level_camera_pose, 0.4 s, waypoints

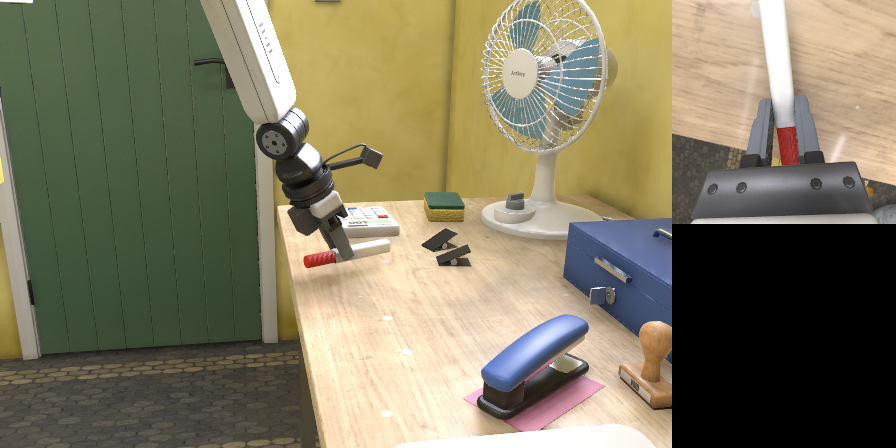R 7 311 859, 40 90 17, 50 -5 -86, 17. Camera 352, 0 30 95, 100 0 0
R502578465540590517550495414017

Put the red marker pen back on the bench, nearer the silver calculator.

R500584465540590517548495413044
